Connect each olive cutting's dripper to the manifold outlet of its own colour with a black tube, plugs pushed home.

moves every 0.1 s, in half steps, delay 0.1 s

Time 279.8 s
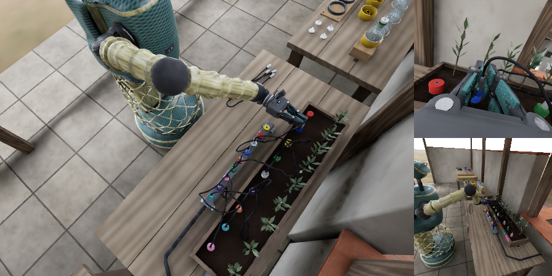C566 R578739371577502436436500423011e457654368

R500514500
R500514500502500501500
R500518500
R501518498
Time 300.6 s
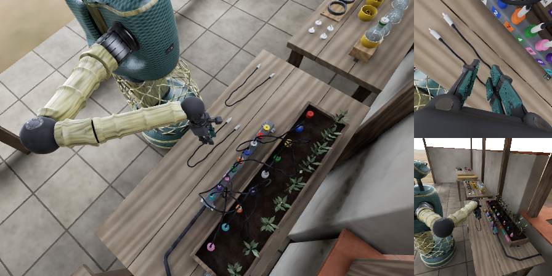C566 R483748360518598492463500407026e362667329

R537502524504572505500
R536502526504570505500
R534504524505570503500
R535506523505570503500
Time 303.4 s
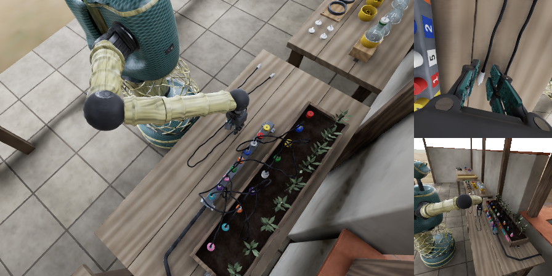C566 R512766379500600500433500575026e412655340

R500520503
R500516500
hold
R500502500
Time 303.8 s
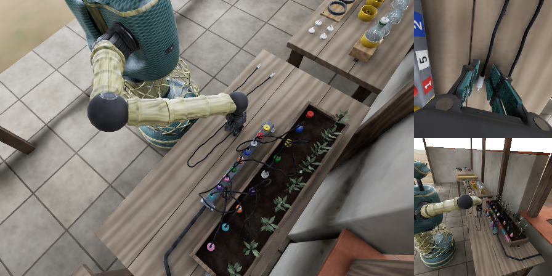C566 R511770380500600500433501574026e413656340

hold
hold
R500502500500500500474
hold
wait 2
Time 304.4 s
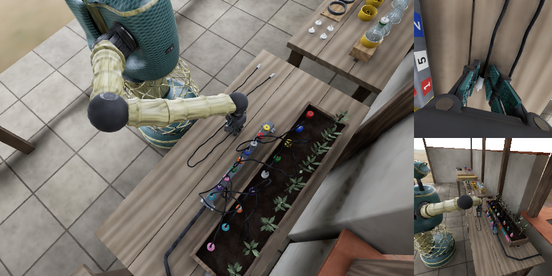C566 R511770380500600500433500575012e413656340

hold
hold
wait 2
R502490501
R502474501
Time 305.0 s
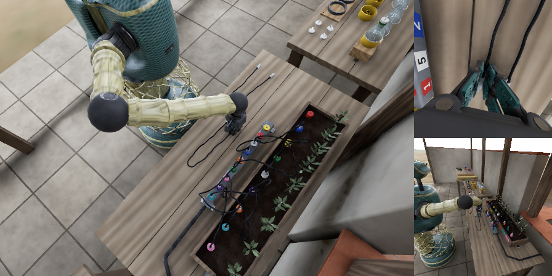C566 R511770380501600500433501575011e413656340

R505450503e486484502
R510428507500498500500e485478507
R522410511499486502500e492468514
R532404513497472505500e509468521
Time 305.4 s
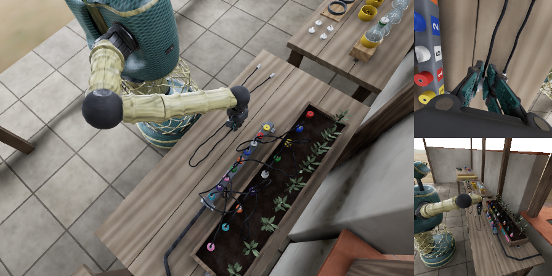C566 R514755381501600500430501571011e410651341

R535420513491460509500
R535444510483454513500
R533462506476452513500
R531470505473452513500
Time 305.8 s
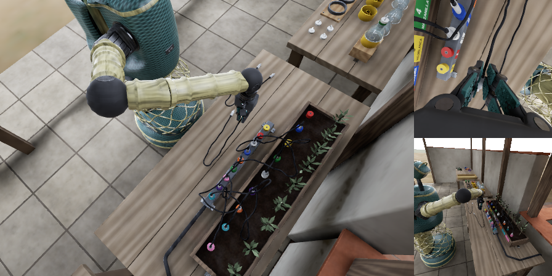C566 R521742383495599488411501545011e419644349

R528476503469454512500
R527482500466456510500
R528484498464458506500
R528486498463458503500
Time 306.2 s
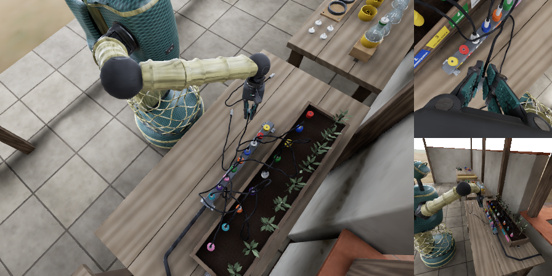C566 R527737383495593462401500513011e429637359

R526488499463458500500
R527492497462458498500e523474536
R528492495462460495500e520476534
R529494494460462491500e519476536
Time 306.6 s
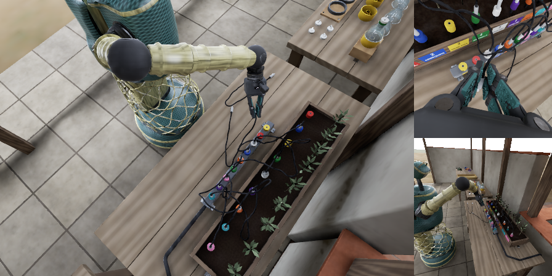C566 R533735382512578439402500482011e434631368

R529494494459462488500
R527494493459464485500
R529498491458466483500
R530500489458470480500
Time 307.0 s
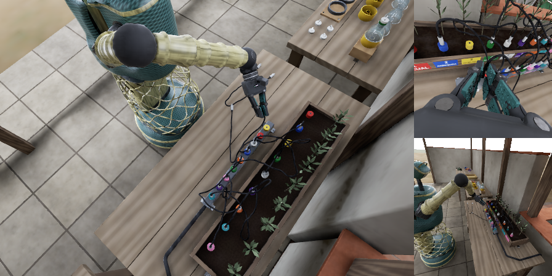C566 R540734380537554424410500456011e439627375

R531500488457474474500
R533502484457478471500
R535506478455486470500
R539508474455494470500
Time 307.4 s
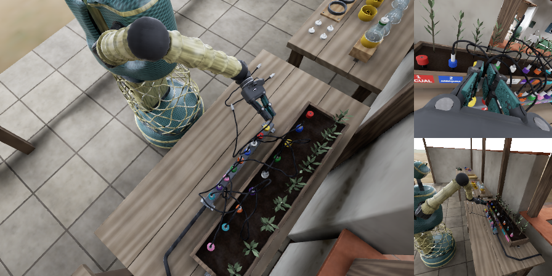C566 R547734376556519420418500443011e450631381

R543510467463498473500
R546510459472500477500e564552521
R543512454483500486500e540540509
R538512454
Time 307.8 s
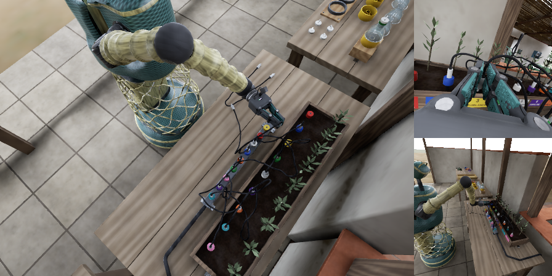C566 R557736368558492419419500442011e463641386

R533508454
R526504460
R523504467
R519502474
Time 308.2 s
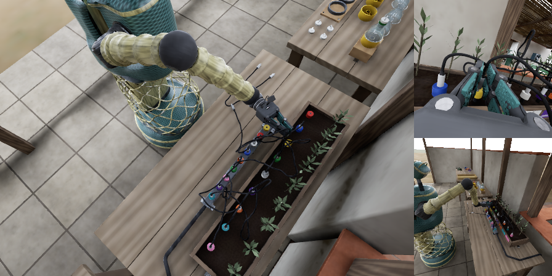C566 R563738359558492419419501442011e464645383

R514500480
R509498484e503502502
R506500492
R504500498
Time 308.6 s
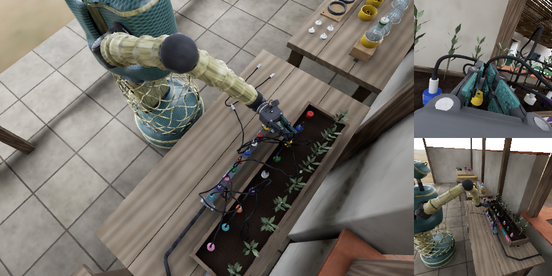C566 R566738356558492419419501442011e464646383

hold
hold
R500498500
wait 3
R498500499
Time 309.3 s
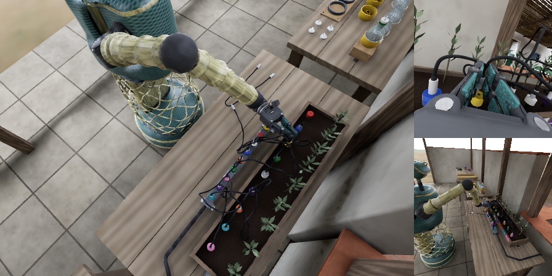C566 R566738355558492419419501442011e464646383

R496502495
R496506495
R496506495
R497504498
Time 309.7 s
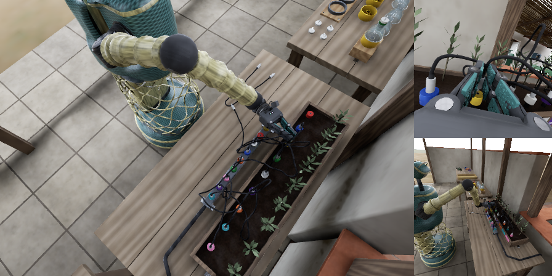C566 R565739354558492419419501442011e464646382

R498502499
R500506500
R500510500
R500514500
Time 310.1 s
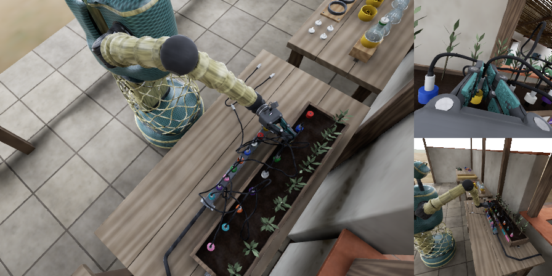C566 R565740354558492419419501442011e464647382

R500516500502500501500
R501518498
R501518498
hold
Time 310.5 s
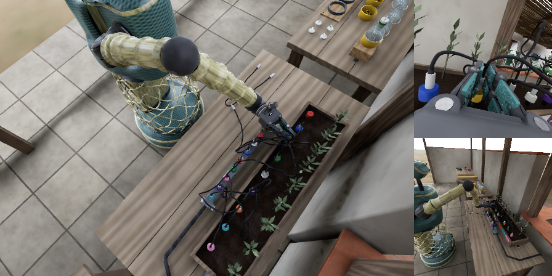C566 R565741355558491419419501442011e465648381

hold
hold
R502526497505500506500
R502538497509500509500
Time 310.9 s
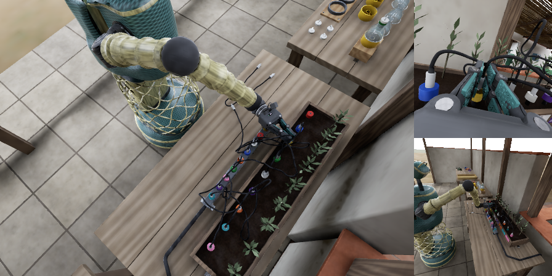C566 R565741355558491419419500442011e465649381

R502544497510500507500
R503546495511500508500
R502538497
hold
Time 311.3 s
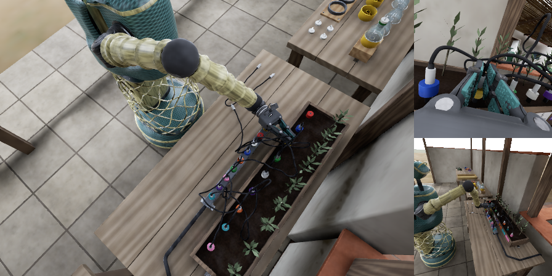C566 R565743354558494419418501442011e465650380

R501524498505500503500
R500514500502500501500e504498505
R500504500499500502500
R500494500497500500500
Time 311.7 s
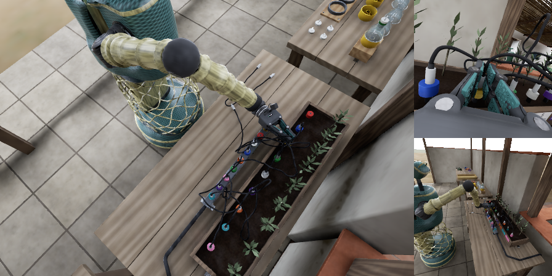C566 R565743355558493419418500442011e466649381

R500492500
hold
hold
R499492502498500499515
hold
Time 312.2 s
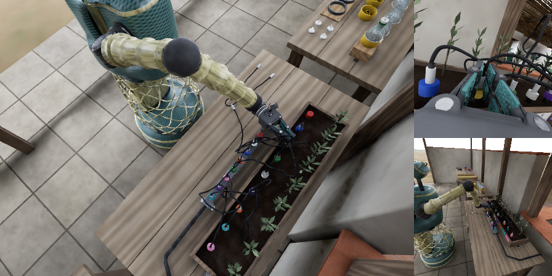C566 R565743355558493419418500442011e465649381

hold
hold
R498506503
R493502510
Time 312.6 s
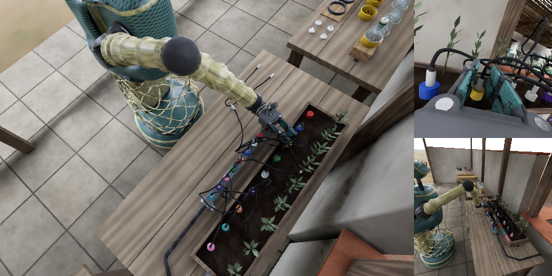C566 R565742355558492419418500442026e465648382

R483498524
R471498541
R456496562e499480519
R438490586e500472527
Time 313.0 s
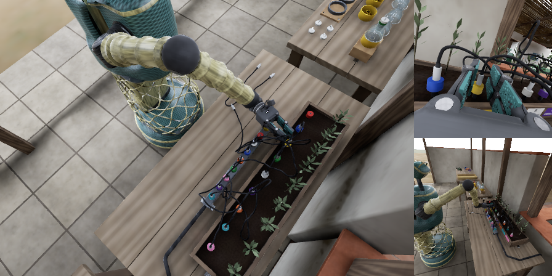C566 R560742361558492419419500442026e465646384

R429482599503494502500e485460524
R429478599510484510500e463442513
R439482579519472521500e429426493
R455486559527456534500e388416467
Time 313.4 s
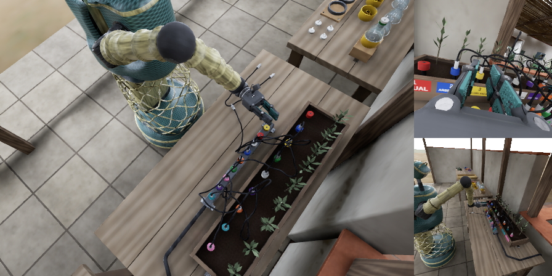C566 R545738382565500424424499435026e457633386

R467492543530448541500e363418451
R473494535527450544500e362428455
R476498530523452544500e373440468
R480498528516450546500
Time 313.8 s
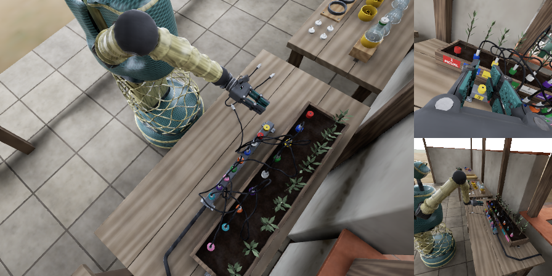C566 R538737391582534454452496412026e430618378

R478498524503446551500e405446506
R478496521490440555500e426450521
R482496522480432552500
R483498520472424549500
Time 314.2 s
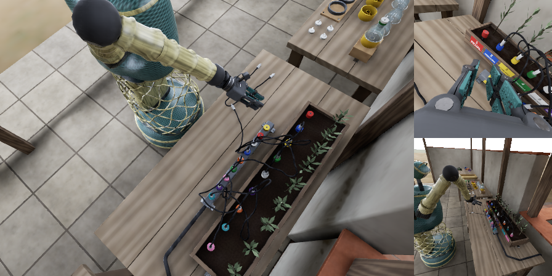C566 R534737396575564485495484401026e415607384

R483498520466420544500
R483498517465418539500
R482500512467416533500
R483500510469416529500
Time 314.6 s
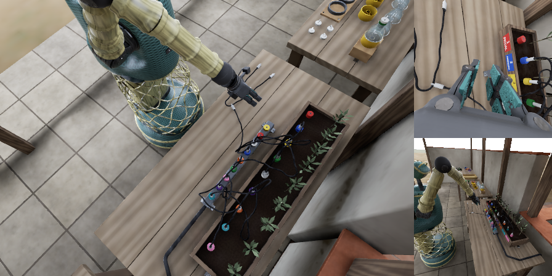C566 R530736400554584506557468424026e419598403

R485498511470414525500e514504505
R486498512472412522500e510512485
R484502508474410519500e508518471
R484502508478408516500
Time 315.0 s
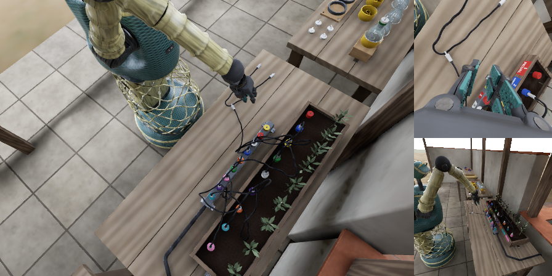C566 R526736403531594514594471483026e422600401

R487500511481408513500
R486500512485408511500
R486502512487406508500
R487502511491406506500e501536440
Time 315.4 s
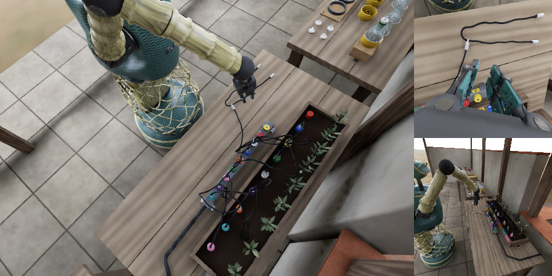C566 R523737405511598516584482552026e423606392

R486500510493406503500e500538438
R486500510494406501500e499536443
R487500511496406499500e501536447
R487502511497406498500e499538450
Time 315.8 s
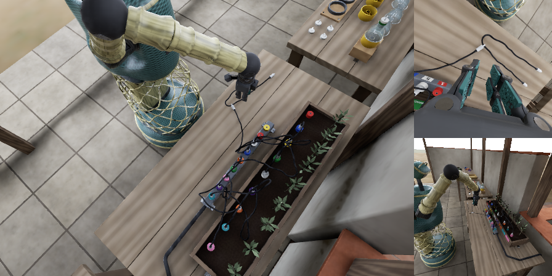C566 R520737407499599513529487595026e423613379

R489504509499406494500e493538451
R487502511499406492500e491536451
R487500511497406490500e488534455
R486502510497406490500e487534456
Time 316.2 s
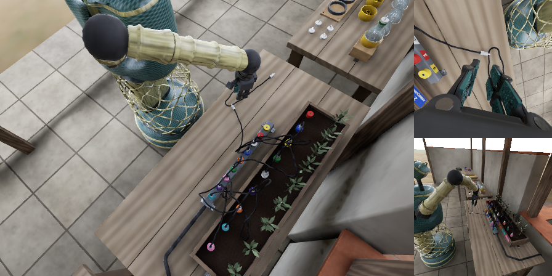C566 R517737409496600509459490591026e421621369

R487504511497406490500e488534459
R489502509499406492500e489534460
R489502509497406493500e490534463
R486502510496408495500e493534465
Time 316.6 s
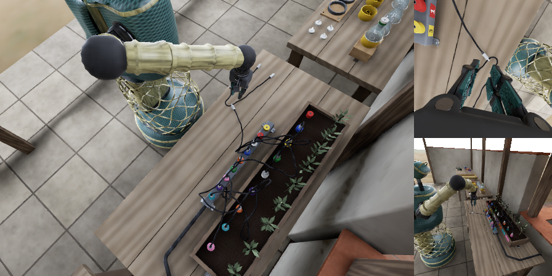C566 R515738411498600504409496541026e418629360

R489500509496416495500e494530471
R490500507498428496500e495526477
R494500505497444498500e496520482
R495500504498458499500
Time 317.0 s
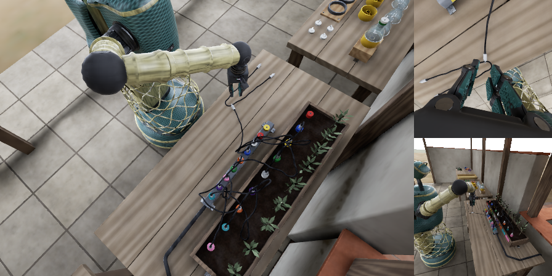C566 R512738413500600501401500483026e417634355

R497500505498472499500
R498498503498484499500
R499498502500494500500
hold
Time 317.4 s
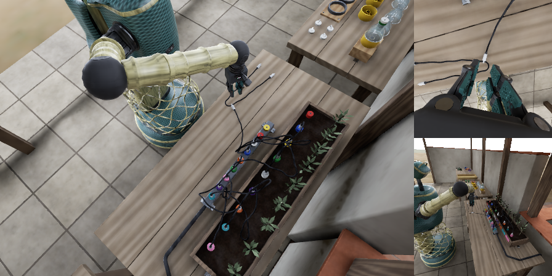C566 R511737413501600499406500465026e417635354

hold
hold
hold
R500500500500498500500
hold
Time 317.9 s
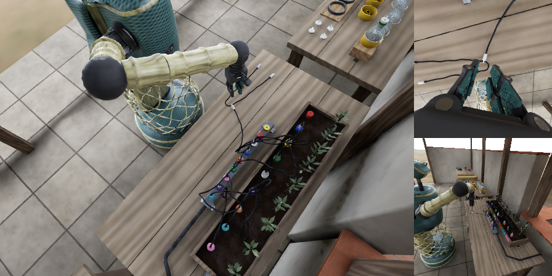C566 R511738413500600500406500465026e417635354

hold
hold
R501502498500500500493
R503508492
R503518485
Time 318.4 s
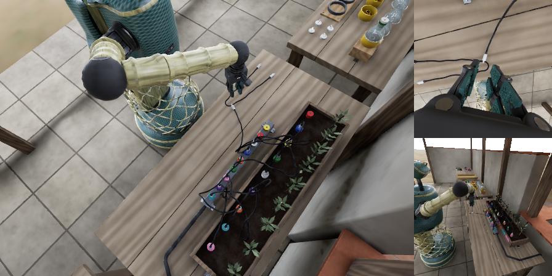C566 R512738413500600500407500464020e417636354

R503528482
R504542481500498500500
R506554482e517528487
R503566485e522534486
